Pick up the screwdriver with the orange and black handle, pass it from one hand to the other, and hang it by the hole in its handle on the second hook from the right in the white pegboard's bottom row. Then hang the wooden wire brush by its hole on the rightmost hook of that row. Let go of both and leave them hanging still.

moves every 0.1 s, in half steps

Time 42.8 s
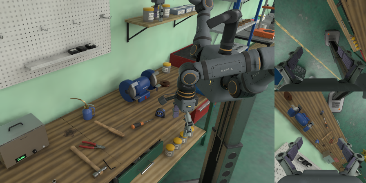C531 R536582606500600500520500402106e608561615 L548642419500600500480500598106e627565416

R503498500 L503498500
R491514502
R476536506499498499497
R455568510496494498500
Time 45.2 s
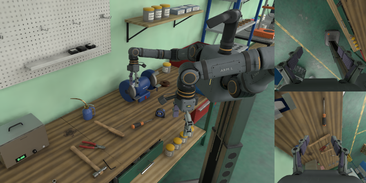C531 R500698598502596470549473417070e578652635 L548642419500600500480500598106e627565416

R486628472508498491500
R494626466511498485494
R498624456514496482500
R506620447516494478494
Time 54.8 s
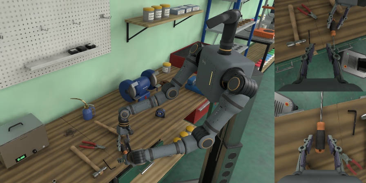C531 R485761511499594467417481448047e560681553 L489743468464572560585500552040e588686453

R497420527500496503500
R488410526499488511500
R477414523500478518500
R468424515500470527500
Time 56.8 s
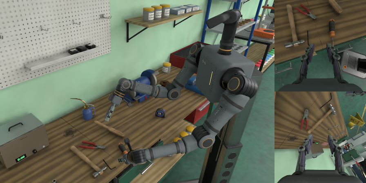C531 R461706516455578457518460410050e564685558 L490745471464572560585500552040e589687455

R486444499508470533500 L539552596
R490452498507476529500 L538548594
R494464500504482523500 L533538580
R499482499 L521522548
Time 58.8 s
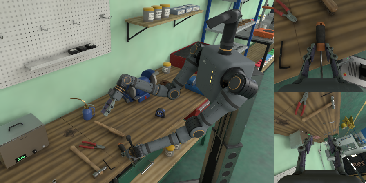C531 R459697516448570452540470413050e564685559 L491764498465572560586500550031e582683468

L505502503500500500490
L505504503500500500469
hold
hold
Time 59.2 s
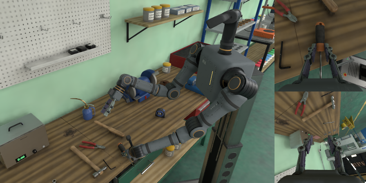C531 R459697516448570452540470413050e564685559 L491764498465571560586500550026e582684468

hold
hold
R500488500502494509500 L509492498
R497474497506488516500 L510478491501498499500
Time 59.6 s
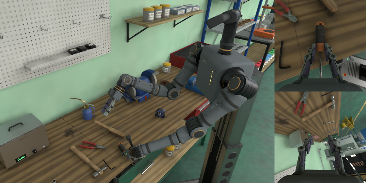C531 R458696516447569451543472414050e564685559 L491764498465572560586500551026e582684468

R496456496508480525500 L516450478506496498500
R499444493509476532500 L517424471512492495500
R501440492511474536500 L517414474520486490500
R501442492512474538500 L510416481531480486500
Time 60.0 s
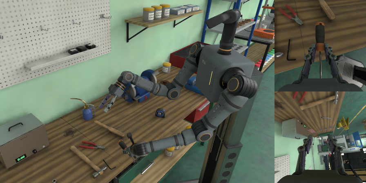C531 R458687515442562447559487420050e564685560 L493752494464568563583492556026e591689468

R498442491512474538500 L501420489536476484500
R498442494513474536500 L492422491536474484500
R499442493513474536500 L488418492536474484500
R502442493512474538500 L488412492538476485500
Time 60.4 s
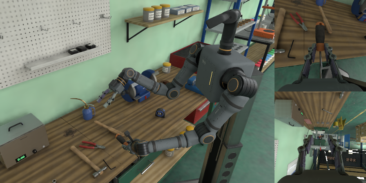C531 R457677513438553442572508431050e563685560 L492738492459557571571471564026e594690465

R505442490513474539500 L488404492538476485500
R506444492513476539500 L489400491538476485500
R508444491513476539500 L486392491538478485500
R508446491512476538500 L484390490539478487500
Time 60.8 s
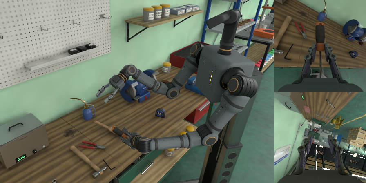C531 R458667512436543436577531444050e563685561 L489720490453544576558450565026e596691463

R508446491512476538500 L484384490539478487500
R508446491512478538500 L485380492539478487500
R510446491513478539500 L488376495539480487500
R512446489512478540500 L489374496542482487500
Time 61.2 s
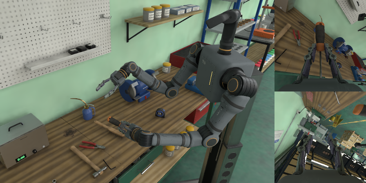C531 R458659510436534431574550456050e562684563 L486702489447532578546433559026e597691461

R513446491512478540500 L490372495542482487500
R512448489512478540500 L492372494542482487500
R515448490513478539500 L495372497542484487500
R515448490513478539500 L497374497542486487500
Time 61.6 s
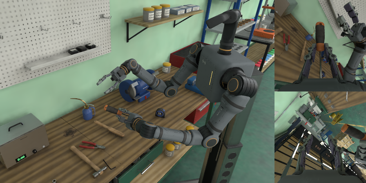C531 R461649508439524424563573473050e560683564 L484677488439515578532415541026e596691459

R518448490512478540500 L499374499542486487500
R518450490512480540500 L501374499542488487500
R519450488512480540500 L504376499545488487500
R519448488512480540500 L506380498546490489500
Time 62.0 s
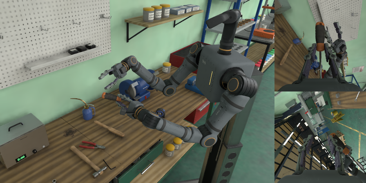C531 R463640506445515418545588486050e558682566 L484655488434501575521404520026e594690459

R520450490512480540500 L507386496546490489500
R520452490510480542500 L507388496543492488500
R522452491510482542500 L510392496543494488500
R523450490510482542500 L512396495543494488500
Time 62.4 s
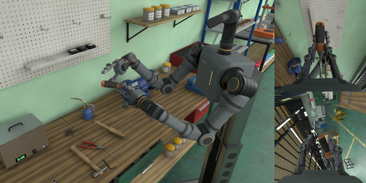C531 R466632504452508413522598497050e555680567 L485635487430486570513401494026e591689461

R526452490510482542500 L512416495537496491500
R526452490509482540500 L509438495527496495500
R522458491508486536500 L506466498517498498500
R517466493507488529500 L504484499
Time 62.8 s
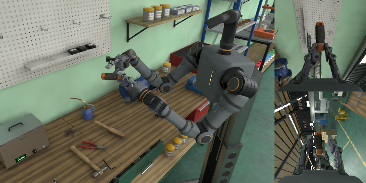C531 R470624502459502409498600504050e553678567 L486625486428478566510403478026e589688463

R513480497505492517500
R507490499502496509500
hold
hold
hold
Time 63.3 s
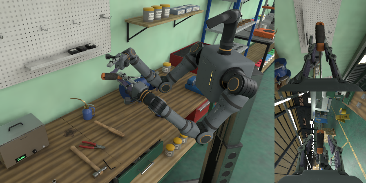C531 R471622502462502408492600505050e551677567 L486625486428477565510403478026e590688463

hold
hold
R504500499
hold
hold
R504498499
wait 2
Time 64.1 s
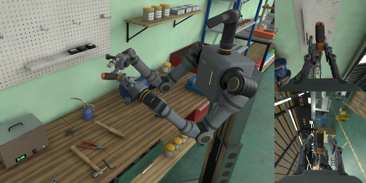C531 R471623502461502408492600505050e552677567 L486625486428478565510403478026e590688463

R510500491
R518500478497500500500
R528502462496500498500
R531502451494500500500
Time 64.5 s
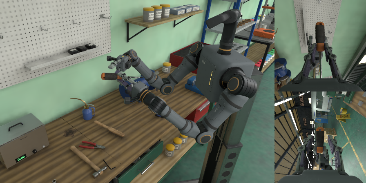C531 R474623498461500408493600503050e554678563 L486625486428478565510403478026e590688463

R520500447
R504500451497498500500
R494498463
R492498475
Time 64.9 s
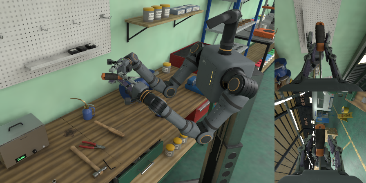C531 R474624489462499407493600502050e556678554 L486625486428477565510403477026e590688463

R496498490
hold
R506496500
R506496500500500500460
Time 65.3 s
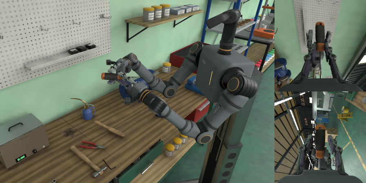C531 R474624488462499407493600502050e556678552 L486625486428478565510403478026e590688463

R504496499500500500460
R503498500500500500460
R501498501500500500460
R503498503500500500465
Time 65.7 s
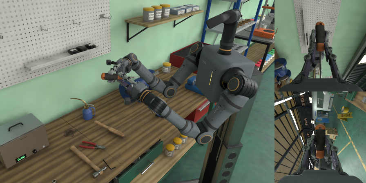C531 R474623488462499407493600502031e556677552 L486625486428477565510403478026e590688463

hold
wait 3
R503498500
hold
hold
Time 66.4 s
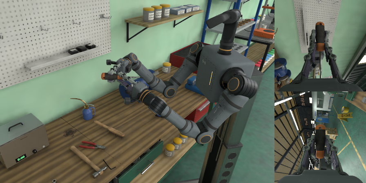C531 R474623488462499407493600502031e556677552 L486625486428477565510403478026e590688463

hold
hold
hold
R503496503
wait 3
R504498502 L504498499500500500518
hold
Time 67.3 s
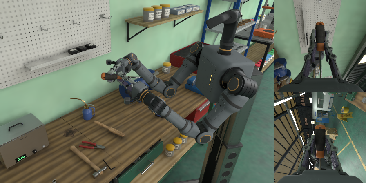C531 R474623488462499407493600502031e556677552 L486625486428477566510403477026e590688463

hold
hold
hold
hold
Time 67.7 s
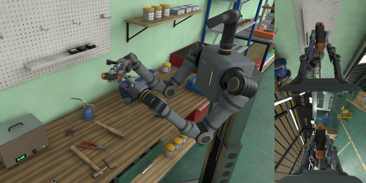C531 R474623488462499407493600502031e556677552 L486625486428477565510403477044e590688463

R497498505504502502500 L509500498
R486498515510506502500 L518502487
R471498528520512504500 L534508470499500501505
R455500543529518506500 L551516452497500500500
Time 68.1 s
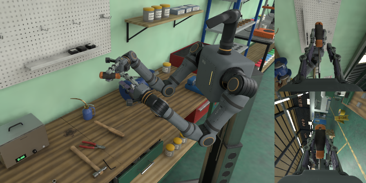C531 R470624491458505409492599509031e554676554 L489626483428478566510403478044e592689459

R443498556535522506500 L555524441492498499506
R437496564538526507500 L547534435480496496500
R435492571538528507500 L532534442476494494500
R434490577539530508500 L517530456476494494500
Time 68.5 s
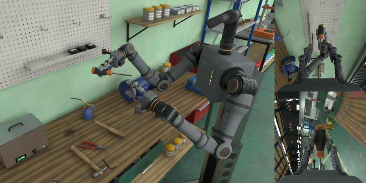C531 R459623503445523420491594533031e546670559 L497632472426487566508401489050e603689439

R437488583539530508500 L506518473485496498500
R436486588538530507500 L501508489492498499500
R440482593538530507500
R443480596537530505500
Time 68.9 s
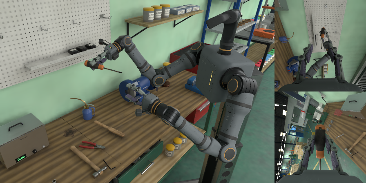C531 R447621518431537438494583556031e540662563 L497634469425491565507400494050e606687433

R449478599538530507500
R450476600537530505500
R454476602537528505500
R457474605538530504500
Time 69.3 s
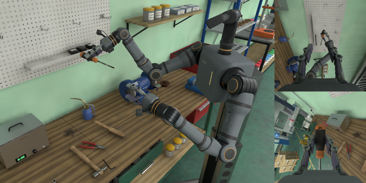C531 R438617536421546460503568573031e535654567 L497634469425491565507400494050e606687433

R461474610538530504500
R465470611540530502500
R470470612538530501500
R473470612538530501500
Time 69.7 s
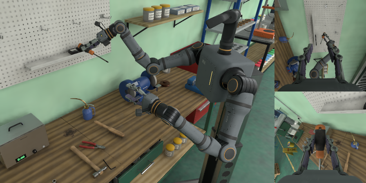C531 R431612555415552487517550585031e531646569 L497634469425491565507400494050e606687433

R478470611537530499500
R480468614538530498500
R485468612538530498500
R489466614538530498500
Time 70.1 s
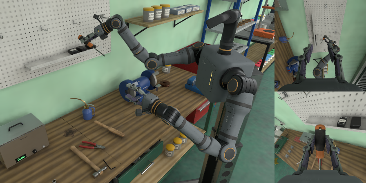C531 R426607575416553514533529590031e529638572 L497634469425491565507400494050e606687433

R493466613538530498500
R496464613538528498500
R499462610538528498500
R502460608540528500500
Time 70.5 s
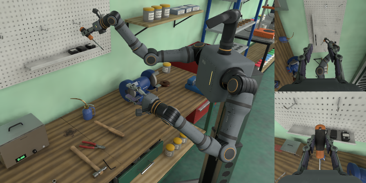C531 R425601596422548540549508587031e528632574 L497634469425491565507400494050e606687433

R505462597535526501500
R507468577530522500500
R506478549520514501500
R504486523
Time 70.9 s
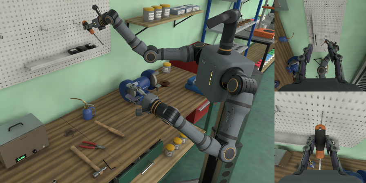C531 R425596609427540556559495580031e528628576 L497634470425491565507400494050e606687433

R504494507 L504498499
hold
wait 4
R506498498
hold
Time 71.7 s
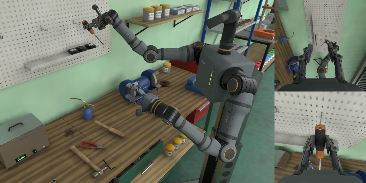C531 R425596609427539557559494580031e528628576 L497634470425491565507400494050e606687433

hold
hold
R494490505
R484484512
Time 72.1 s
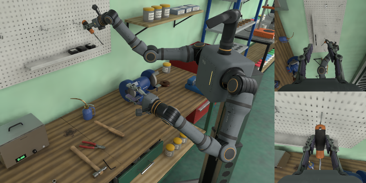C531 R424596609428539557560494580031e528628576 L497634469425491565507400494050e606687433

R478478514
R482480513
R488482511
R491486508
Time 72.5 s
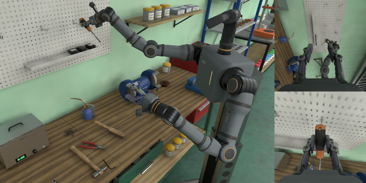C531 R420593612428539557560494580031e527620576 L497634470425491565507400494050e606687433

R494488505
hold
R503494500
hold
hold
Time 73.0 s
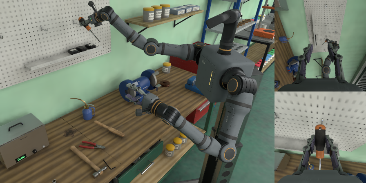C531 R419592612427539557559494580031e527616576 L497634470425491565507400494050e606687433

R503502503
R501504507
R499508508
R499510508
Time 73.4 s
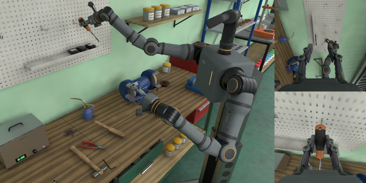C531 R418593613428539557559494580031e528616577 L497634469425491565507400494050e606687433

R498512507
R497514508499500499500
R497514505
R497514505497500497500
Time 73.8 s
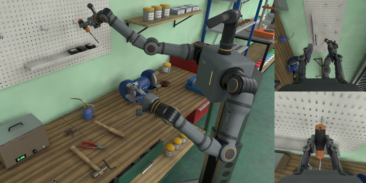C531 R417595615428540557559494580031e528616577 L497634469425491565507400494050e606687433

R495516507
R497514508497500497500
R497514508
R498512510
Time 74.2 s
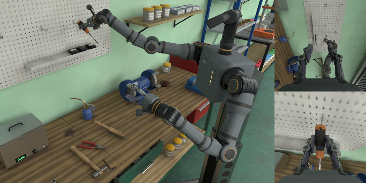C531 R416598615428542556559494580031e528614578 L497634469425491565507400494050e606687433

R497512508499500499500
hold
hold
R500506506
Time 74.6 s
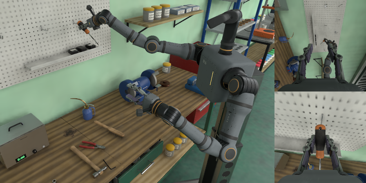C531 R416599616428542556560494580031e528613578 L497634469425491565507400494050e606687433

hold
hold
R501504504
R504500502499500499519
hold
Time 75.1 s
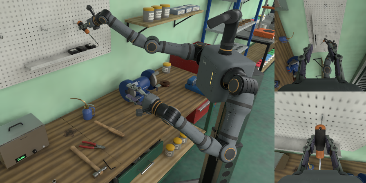C531 R416599616428542556560494580031e528614578 L497634469425491565507400494050e606687433

hold
hold
R511494498
R517490493
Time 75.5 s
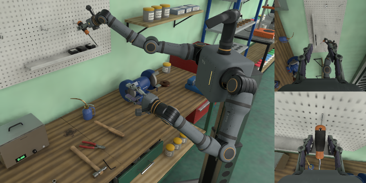C531 R415599616429543556559494580050e528614578 L497634470425491565507400494050e606687433

R524486484
R536478471
R548472458503500500500
R557470444
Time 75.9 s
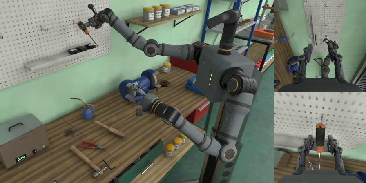C531 R420596612428542556559494580050e527620576 L497634470425491565507400494050e606687433

R562472434506500500500
R568474423506500500500
R575480415507500499500
R585486415
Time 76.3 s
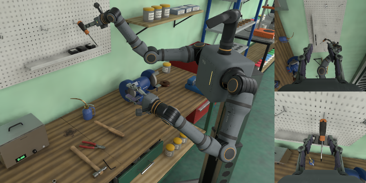C531 R432592599428540557559492581050e528629570 L497634470425491565507400494050e606687433

R590494418501502499500
R600504425497502500500
R600510435494502500500
R588514452493502498500
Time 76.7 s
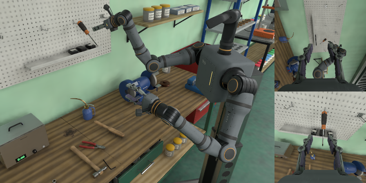C531 R448592585428540557559492580050e530639560 L497634469425491565507400494050e606687433

R567512467493502498500
R539508484495502497500
hold
hold
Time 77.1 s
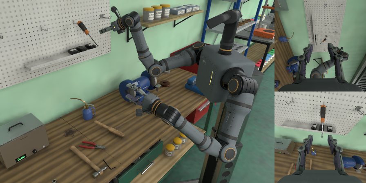C531 R457594581429542556559494580050e532643556 L497634469425491565507400494050e606687433

hold
hold
hold
R506498500
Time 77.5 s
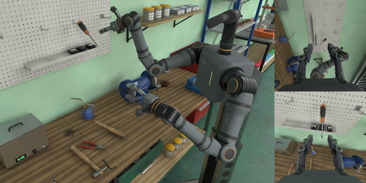C531 R456594581429543556559494580050e532642556 L497634469425491565507400494050e606687433

R506502500 L503502500
R504516502e500516500 L503514500e494516502
R501534501e500534500 L501532501e494534502
R501552501e501552501 L501550501e498550504
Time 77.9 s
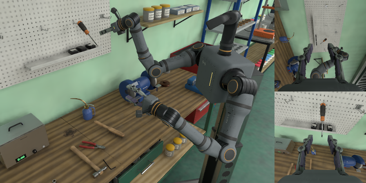C531 R457595581429543556559494580050e532645556 L497636469425491565507400494050e606689433

R501558501e503558500 L501558501e500554506
R503554500e501556501 L503556500e501552504
R504550502e500552500 L504552502e498552504
R504548502e500550500 L506548500e497550503
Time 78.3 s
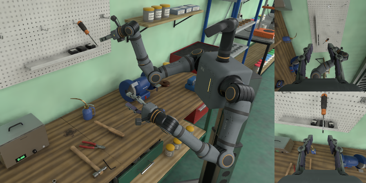C531 R456607581429543556559494580050e532655556 L497647469425491565507400494050e607698433

R504544502e499546501 L504544502e493550501
R503532500e497534500 L503530500e487544498
hold
hold
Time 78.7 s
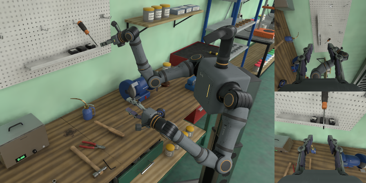C531 R457613581429543556559494580050e532662556 L497653469425491565507400494050e606706433

R504496502
hold
L504500502
hold
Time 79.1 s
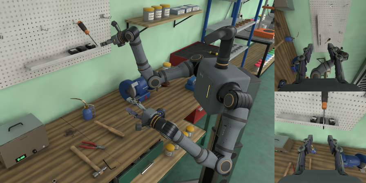C531 R457613581429543556559494580050e532662556 L497653469425491565507400494050e606706433

R500508500499500499500
R493530495496500496500
R486560491494502490500
R480594486491502484500
